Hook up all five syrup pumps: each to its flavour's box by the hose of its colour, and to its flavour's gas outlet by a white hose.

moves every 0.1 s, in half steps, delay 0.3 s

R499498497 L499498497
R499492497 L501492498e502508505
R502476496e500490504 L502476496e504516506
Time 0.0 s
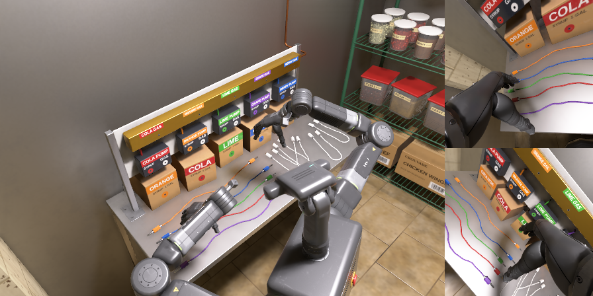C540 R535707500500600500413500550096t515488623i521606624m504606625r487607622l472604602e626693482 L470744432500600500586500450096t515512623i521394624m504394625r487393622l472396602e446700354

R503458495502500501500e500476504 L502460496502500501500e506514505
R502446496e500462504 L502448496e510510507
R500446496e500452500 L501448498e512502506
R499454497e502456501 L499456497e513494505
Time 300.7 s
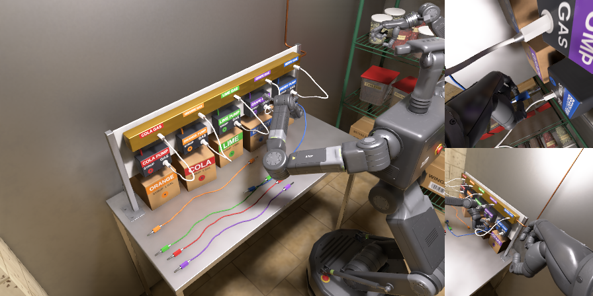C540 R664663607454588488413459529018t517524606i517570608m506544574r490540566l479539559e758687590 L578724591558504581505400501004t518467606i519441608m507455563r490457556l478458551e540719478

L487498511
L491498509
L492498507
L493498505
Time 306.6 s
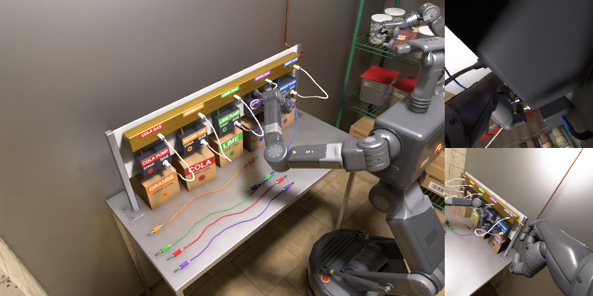C540 R664663607454588488413459529018t517524606i517570608m506544574r490540566l479539559e758686590 L568723600560504580504400502016t516474606i518431608m507456566r490458558l478459553e542717486

R463542441482516477500 L526498462r500500502
R455550434482516475500 L526496462r500500502
R450558431480516474500 L530496455m500500501r500500502l501500501
R445562431482516475500 L534496448r500501501
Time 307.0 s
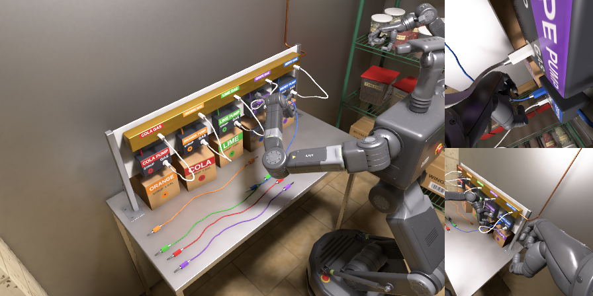C540 R662666603462591484412469536018t517524606i517570608m506544574r490540566l479539559e755684592 L570723592559504580505400502018t517476606i517429608m506456572r490459563l478460557e540717478

R444564433482516477500 L536494444r500501501l500500501
R444564435482514477500e445464528 L536492442
R443566437481514477500 L536492440
R441566440484516478500 L534490439
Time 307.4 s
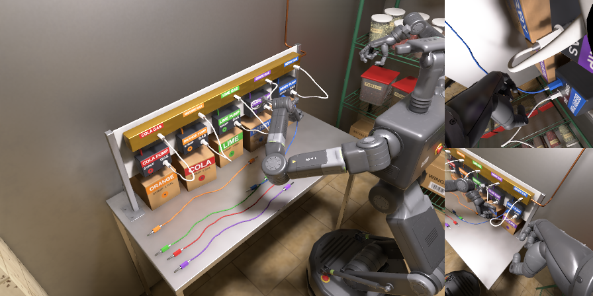C540 R652679588478594474414494551018t517524606i517570608m506544574r490540566l479539559e748679597 L578723582559504580505400502018t517476606i517430608m506457574r490459566l479461559e539718470

R441568440489516483500 L534488434500502500500e493482447
R442566443494514490500 L531486431502504501500e495480444
R442568446502512496500 L530480425503506508500
R442570446509512500500 L525474421505510516500
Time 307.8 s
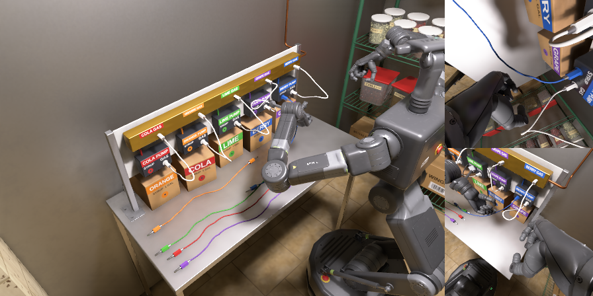C540 R640693574490593464421514559018t517524606i517570608m506544574r490540566l479539559e735672603 L585721570559504580505400502018t517476606i517430608m506457574r490460566l478461559e538717460

R442568447510512503500 L519468420509514522500
R439568448509512505500e381476504 L513464419511518526500
R440570451509514505500 L502460427512520529500
R438572455512514504500 L494458434511522531500
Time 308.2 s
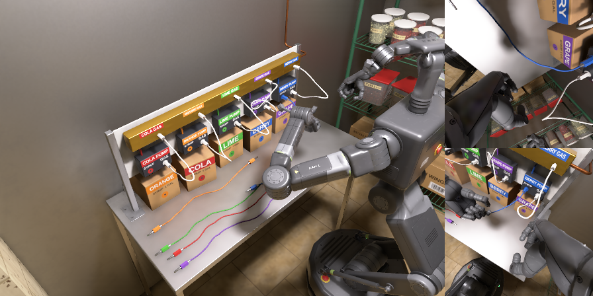C540 R628708563491593465427518566018t517524606i517570608m506544574r490540566l479539559e716666608 L591717554562506578510401499018t517476606i517430608m506457574r490460566l478461559e537712448

R437572456512514504500 L488460444510522532500
R437570461511514505500 L484462453513520531500
R441566465511514505500 L481460459513520531500
R449558472512512504500e393524458 L480460460513520531500
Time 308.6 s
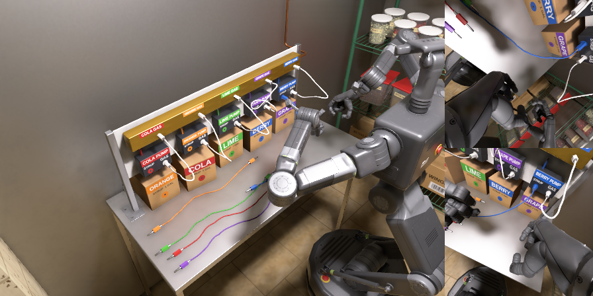C540 R615724553487595473433511574018t517524606i517570608m506544574r490540566l479539559e688663607 L592710538570514570530405489018t517476606i517430608m506457574r490460566l478461559e539704433

R464542482510512503500e423516465 L477460466510520532500
R479528489508510502500e446510470 L475460469512520533500
R491512495504506502500 L475460474513520531500
L473462475513520531500
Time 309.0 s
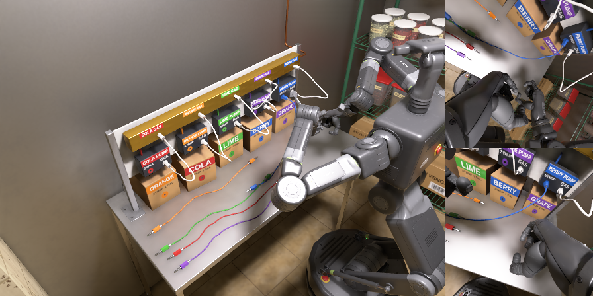C540 R602738545482597482440503580018t517524606i517570608m506544574r490540566l479539559e662668600 L588703528575524561548416475018t517476606i517430608m506457574r490460566l478461559e542697422

L473462475510520532500
L472462476510520532500
L470464480512520533500
L469464482513520531500
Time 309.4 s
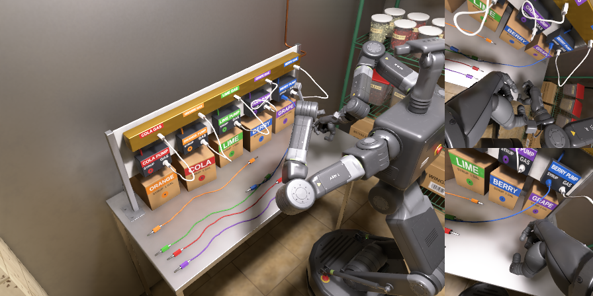C540 R598742544480597486444500583018t517524606i517570608m506544574r490540566l479539559e655670596 L582695521576537553561432460018t517476606i517430608m506457574r490460566l478461559e546693416

L469464482513520531500
L469462482511520531500
L470464484510520532500
L469464486512520533500
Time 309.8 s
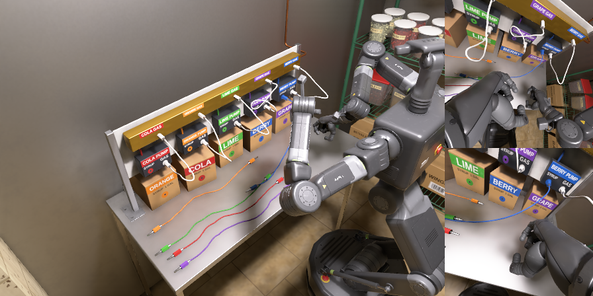C540 R599742544480597486444500583018t517524606i517570608m506544574r490540566l479539559e655670596 L575688516573551546568451446018t517476606i517430608m506457574r490460566l478461559e548691412

L469466486513520531500
L469466486513520531500
L471468487511520531500
L471468487510520532500
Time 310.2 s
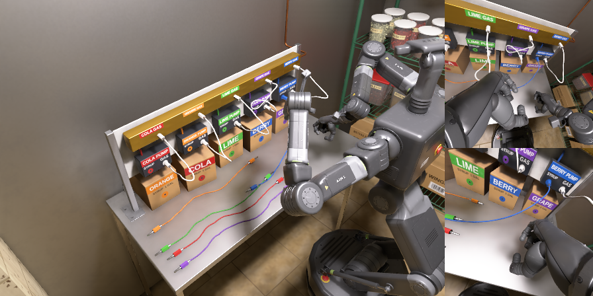C540 R599741544480597486444500583018t517524606i517570608m506544574r490540566l479539559e655670596 L568682512566563541568472432018t517476606i517430608m506457574r490460566l478461559e549690411

L471468487512518533500
L471468490513518531500
L471470490513520531500
L473470491512520533500
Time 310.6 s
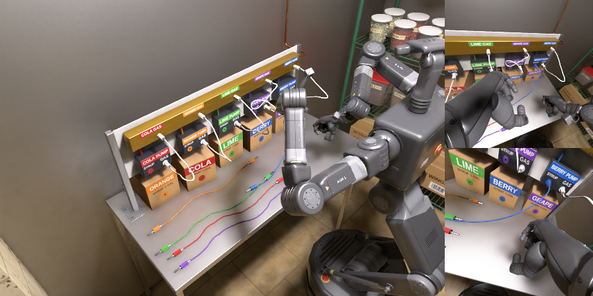C540 R599741544480597486444500583018t517524606i517570608m506544574r490540566l479539559e655670596 L561676509556574538561494421018t517476606i517430608m506457574r490460566l478461559e549690411

L476472490512520533500
L478474491510520532500
L479476493511520531500
L480476494511518531500
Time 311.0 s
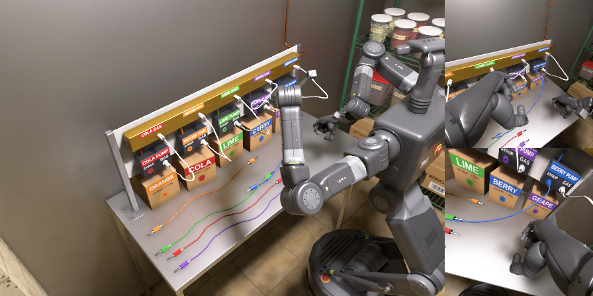C540 R599741544480597486444500583018t517524606i517570608m506544574r490540566l479539559e655670596 L554670506543582538549515414018t517476606i517430608m506457574r490460566l478461559e549690412

L483480494511518531500
L489486495510516528500
L496492498508512520500
L500494500504508513500
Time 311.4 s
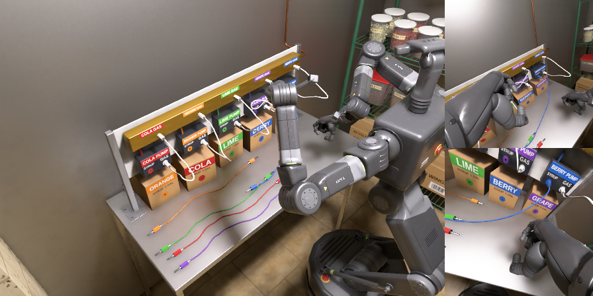C540 R599742544480597486444500583018t517524606i517570608m506544574r490540566l479539559e655670596 L549666504531586540533529410018t517476606i517430608m506457574r490460566l478461559e548690413

L502496501503506508500
hold
hold
hold
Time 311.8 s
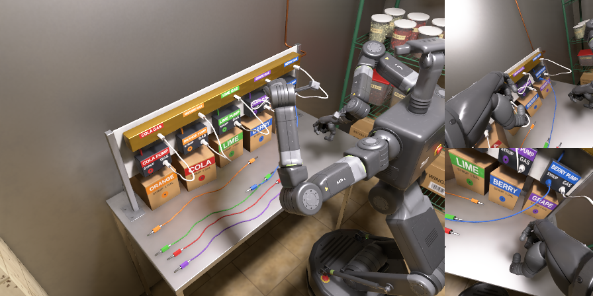C540 R599741544480597486444500583018t517524606i517570608m506544574r490540566l479539559e655670597 L546663503519588543517540410018t517476606i517430608m506457574r490460566l478461559e549690412

hold
R503498504 L503498504
R504498505 L506496505
L506496505
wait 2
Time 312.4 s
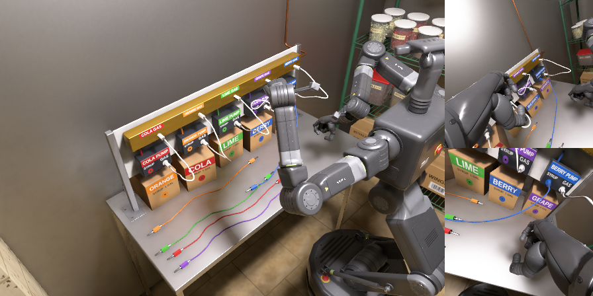C540 R599741544480597486444500583018t517524606i517570608m506544574r490540566l479539559e656670597 L546663503519588543516541410018t517476606i517430608m506457574r490460566l478461559e549690412

hold
B500503500
B500509500
B500517500
B501525499
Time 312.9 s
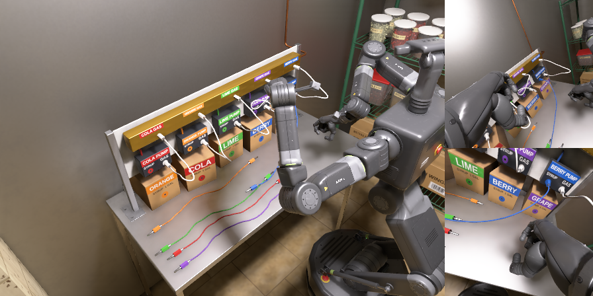C540 R599741544480597486444500583018t517524606i517570608m506544574r490540566l479539559e656670597 L547663504519588543515541410018t517476606i517430608m506457574r490460566l478461559e548690412

B501533499
B501540499
R498500499 B501545500
B501549499
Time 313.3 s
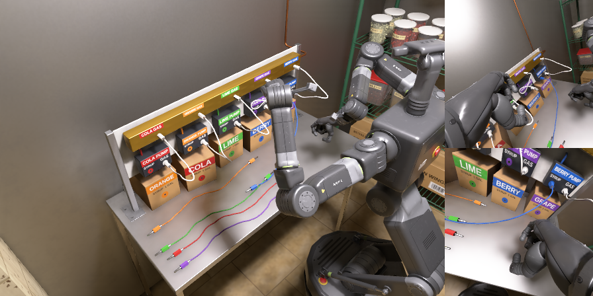C540 R594741541480597486444500583018t517524606i517570608m506544574r490540566l479539559e651670592 L542663500518588543515541410018t517476606i517430608m506457574r490460566l478461559e543690408

B501553499
B501555499
B502557499
B502557499
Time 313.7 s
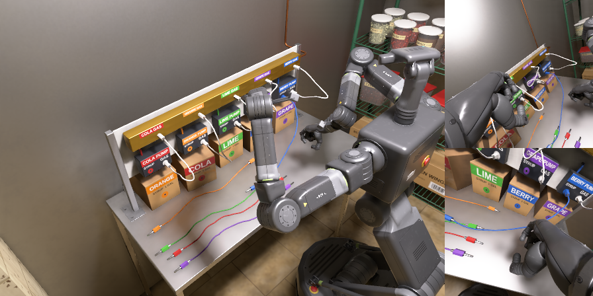C540 R579741528480597486444500583018t517524606i517570608m506544574r490540566l479539559e636670580 L527663488519588543515541410018t517476606i517430608m506457574r490460566l478461559e528690396

B501557499
B501554499
B501552499
B501547500
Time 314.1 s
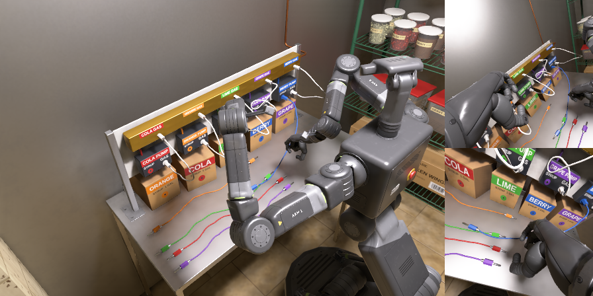C540 R560741513480597487445500583018t517524606i517570608m506544574r490540566l479539559e617670565 L507663472519588543515541410018t517476606i517430608m506457574r490460566l478461559e508690381

L503498504 B501541500
B501535499
B501528499
B500521500
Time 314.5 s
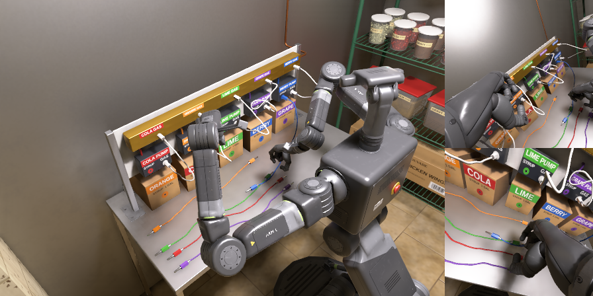C540 R542742498480597487445500583018t517524606i517570608m506544574r490540566l479539559e600670551 L489663458519588543515541410018t517476606i517430608m506457574r490460566l478461559e490690367

B500513500
B500505500
hold
hold
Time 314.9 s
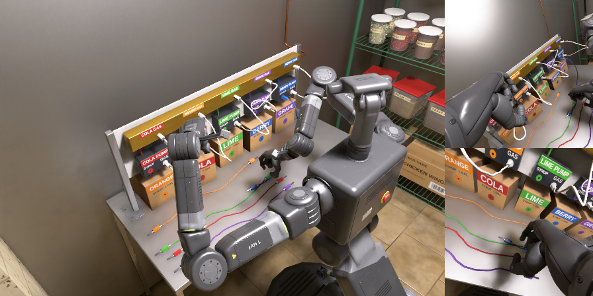C540 R532742490480597487445500583018t517524606i517570608m506544574r490540566l479539559e590670543 L479663450519588543515541410018t517476606i517430608m506457574r490460566l478461559e480690359

hold
hold
hold
hold
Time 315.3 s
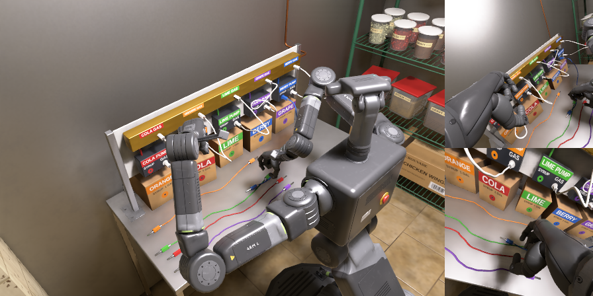C540 R532741490480597487445500583018t517524606i517570608m506544574r490540566l479539559e589670542 L479663450519588543514541410018t517476606i517430608m506457574r490460566l478461559e479690359

hold
hold
hold
hold
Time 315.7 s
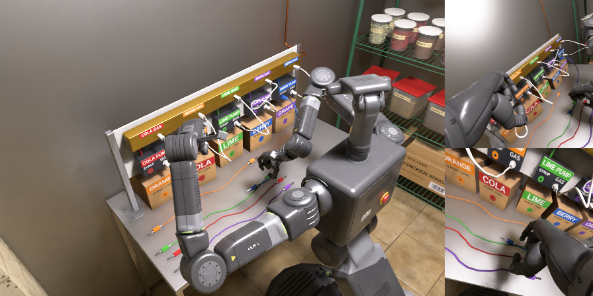C540 R531742489480597487445500583018t517524606i517570608m506544574r490540566l479539559e589670541 L478663449519588543515541410018t517476606i517430608m506457574r490460566l478461559e479690358

R492512512
R483530525
R473552540
R469568547
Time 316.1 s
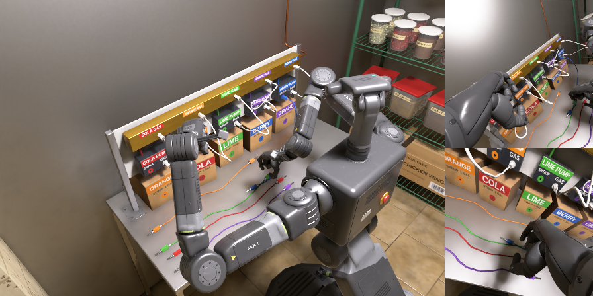C540 R531742490480597487445500583018t517524606i517570608m506544574r490540566l479539559e589670542 L479663450519588543515541410018t517476606i517430608m506457574r490460566l478461559e479690358

R472580542e495550509
R480580530e495564506 Le501500498
R490566515e500572509
R498546508
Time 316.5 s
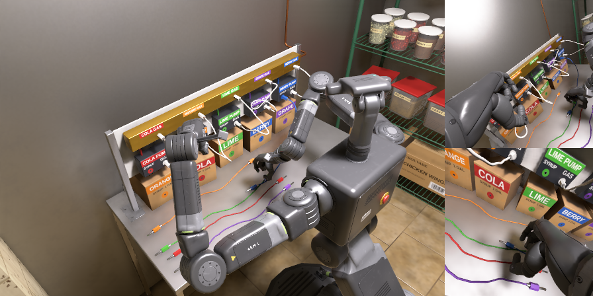C540 R526752497480597487445500583018t517524606i517570608m506544574r490540566l479539559e590677544 L479663449519588543515541410018t517476606i517430608m506457574r490460566l478461559e479690358

R503522504
R502506501
hold
hold
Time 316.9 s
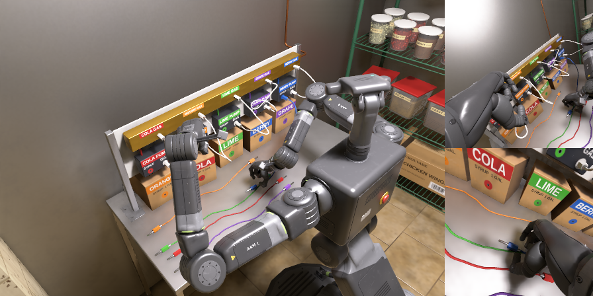C540 R523766501480597486445501583018t517524606i517570608m506544574r490540566l479539559e590690546 L478663450519588543515541410018t517476606i517430608m506457574r490460566l478461559e479690358

hold
R499510511
R496524521
R496536521
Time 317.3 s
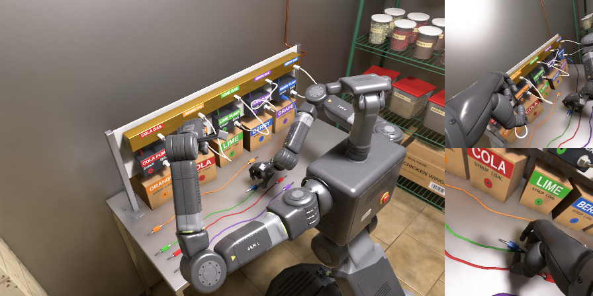C540 R523767501480597487445500583018t517524606i517570608m506544574r490540566l479539559e589690546 L478663449519588543515541410018t517476606i517430608m506457574r490460566l478461559e479690358

R496540512
R497536505499498502500
R498528499
R500514500e501522498
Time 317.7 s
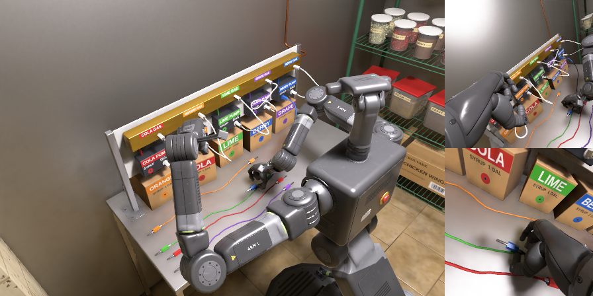C540 R522772504480597487445500583018t517524606i517570608m506544574r490540566l479539559e591693546 L479663450519588543515541410018t517476606i517430608m506457574r490460566l478461559e479690358

hold
hold
hold
R502500501t501504501i501495500
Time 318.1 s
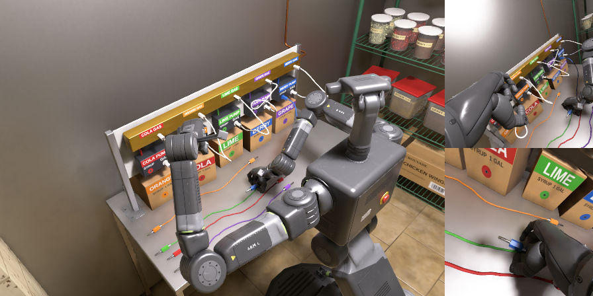C540 R521777504480597486444500583018t517524606i517570608m506544574r490540566l479539559e591699546 L478663449519588543515541410018t517476606i517430608m506457574r490460566l478461559e479690358

hold
Rt500504500i500495500
Ri500495500
Rt500502500i500495500
Rt501502500i501495500
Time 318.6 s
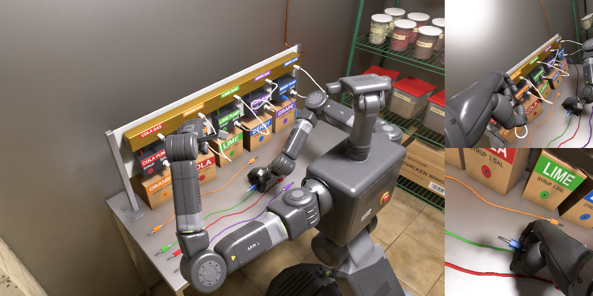C540 R521777504480597486444500583013t517527607i518566608m506544574r490540566l479539559e591699546 L479663450519588543515541410018t517476606i517430608m506457574r490460566l478461559e479690358

Rt501503500i501495500
Rt500504500i501495500
Rt500500499i500498499
Rt500503498i500496497m500500499r500500499l500500499
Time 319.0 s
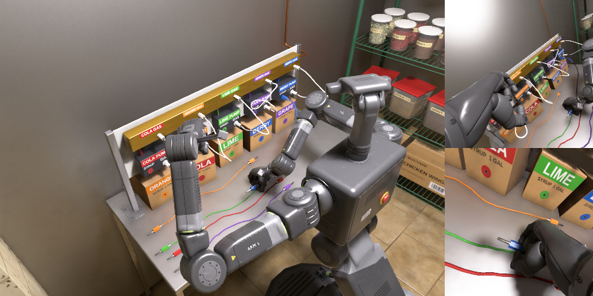C540 R521777504480597486444500583008t517530607i518561608m506544574r490540566l479539559e591699546 L479663450519588543515541410018t517476606i517430608m506457574r490460566l478461559e479690358

Rt500506497i501493496m500500497r500500497l500500497
Rt500507498
Rm500500497r500500497l501500497
Rt500506497i501493497m500500497r500500497
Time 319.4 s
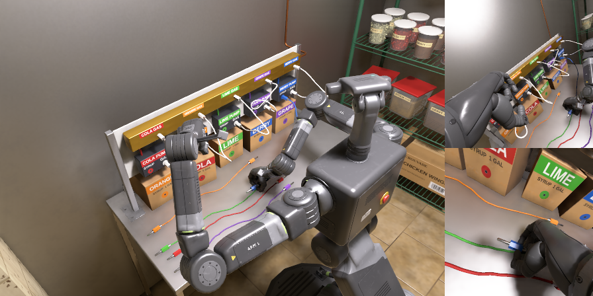C540 R521777504480597486444500583005t518531606i518558608m506544574r490540566l479539559e591699546 L479663450519588543515541410018t517476606i517430608m506457574r490460566l478461559e479690358

R502500501m500500497l501501498
R502504501m500500497r500500497l500501498
R502506501
R502508501m500500497r500501497l500500498
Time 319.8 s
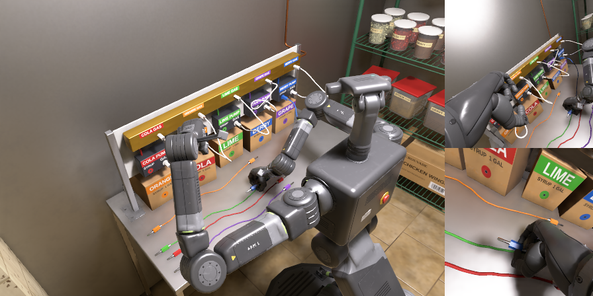C540 R521777504480597486444500583004t518532607i518558608m506544569r490540561l479540555e591699546 L479663449519588543515541410018t517476606i517430608m506457574r490460566l478461559e479690358

R502510501
Rm500500497l500501498
R501508503
Rm500501498r500501499
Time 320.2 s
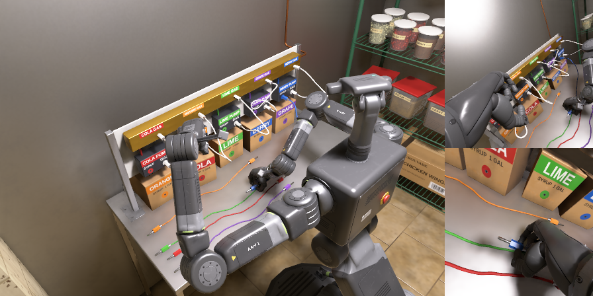C540 R521778504479597486444500583003t518533606i518559608m507544566r490541558l479540553e591700546 L479663449519588543515541410018t517476606i517430608m506457574r490460566l478461559e479690358

hold
Rt500507497i502490495r499502499
Rt501512495i503485493m500500501r499501500
Rt501514493i503483491
Rm500501500
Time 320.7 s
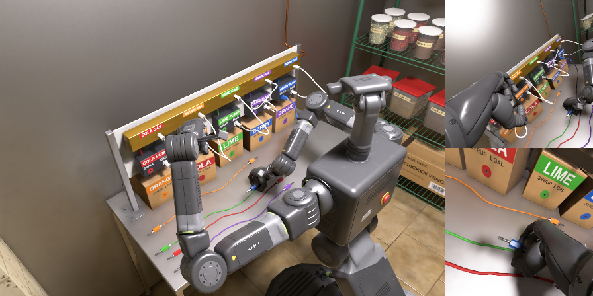C540 R521778504479597486444500583004t518533605i518559608m506545563r490542557l478541551e591700546 L479663449519588543515541410018t517476606i517430608m506457574r490460566l478461559e480690358

Rm500500499r500501499
Rt501515493m500500499
hold
hold
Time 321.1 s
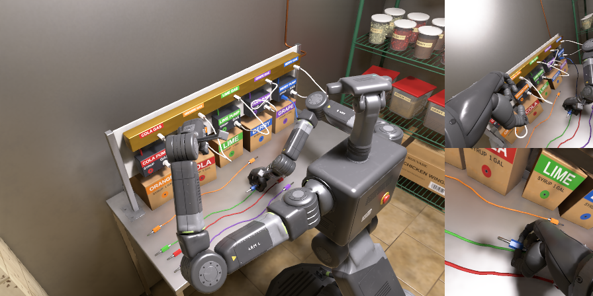C540 R521778504479597486444500583004t518533606i519558608m506545564r490542557l478541551e591700546 L479663449519588543515541410018t517476606i517430608m506457574r490460566l478461559e480690358

R503488504
R505466503500502500500
R513448505499504502500e508464506
R521442507496506500500
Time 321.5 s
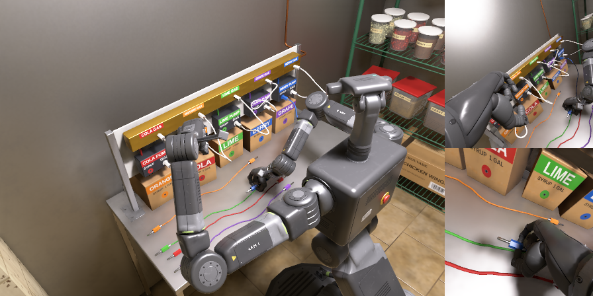C540 R521778504480597486444500583004t518533606i520558608m506545563r490543556l478541551e591700546 L479663449519588543515541410018t517476606i517430608m506457574r490460566l478461559e479690358

R527450509489512499500
R529462510482520500500
R529474513478524500500
R529480513477526502500
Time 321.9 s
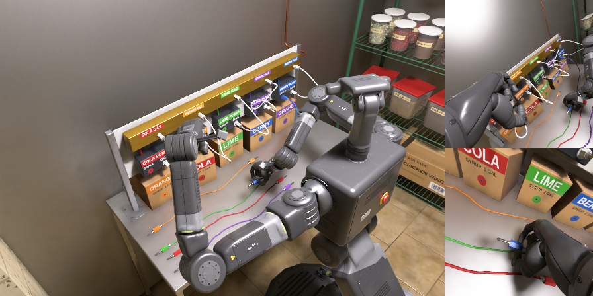C540 R524768505479597485447502585003t518533607i520558608m506545563r490543556l478541551e594694548 L478663450519588543515541410018t517476606i517430608m506457574r490460566l478461559e479690358

R532484512475528501500
R532488512475530501500e543502517
R533492515473530500500e543504513
R533492515473530500500e547508513
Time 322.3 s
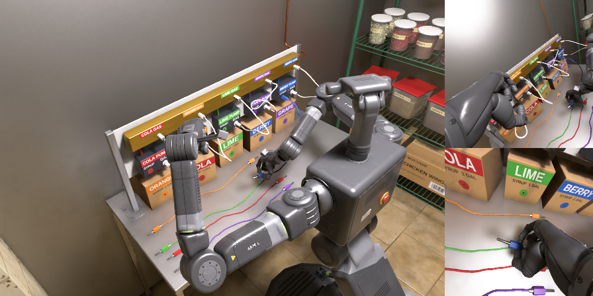C540 R529763507476594475460514591003t517533607i520558608m506545563r490543556l478541551e602693552 L479663450519588543515541410018t517476606i517430608m506457574r490460566l478461559e479690358

R533494515473530500500e548512511
R533496515474530502500e549512510
R533500515474530502500e550514508
R533500515475528501500e551514506
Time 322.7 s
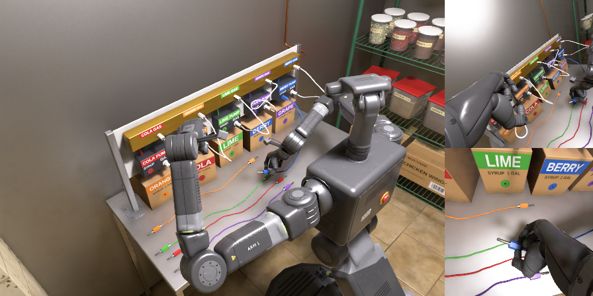C540 R536760509468587463483534593003t517533607i520558608m506545563r490543556l478541551e612694555 L478663450519588543515541410018t517476606i517430608m506457574r490460566l478461559e479690358

R532500516474528502500e556514504
R534502517474530502500e559512503
R534504517475530505500e560510502
R533504519477530506500e565514500
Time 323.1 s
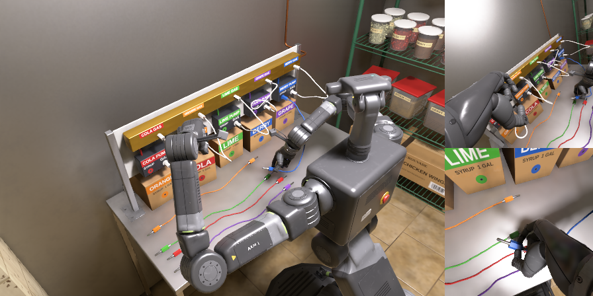C540 R543760512458579455502550586003t517533607i520558608m506545563r490543556l478541551e623697557 L479663450519588543515541410018t517476606i517430608m506457574r490460566l478461559e480690358

R533506519477532506500e564512497
R532504521477532506500e566514494
R533506524477530506500e568514490
R532508525477530506500e565508488
